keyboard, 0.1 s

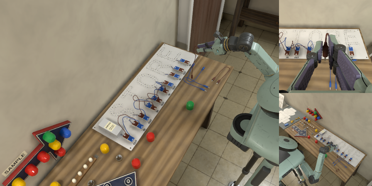R 257 940 1036, -71 52 46, 55 0 84, 11. Base. Camera 2102, -7 78 62, 100 8 0

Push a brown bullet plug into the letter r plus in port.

> x2
